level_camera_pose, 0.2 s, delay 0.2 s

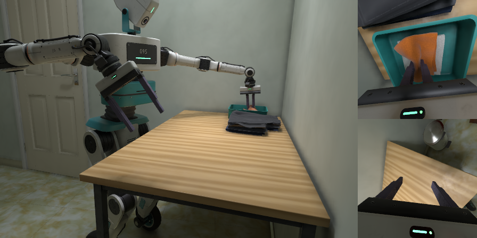R -100 161 712, 56 83 -4, -83 56 6, 100. L 493 287 1585, 14 98 10, -95 11 31, 20. Base. Camera 1120, 0 22 98, 100 -2 0
R475540428556583496417556506100 L623572646514598510405511531020 B500500500

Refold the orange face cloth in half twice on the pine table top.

L622568647513599508405510531011
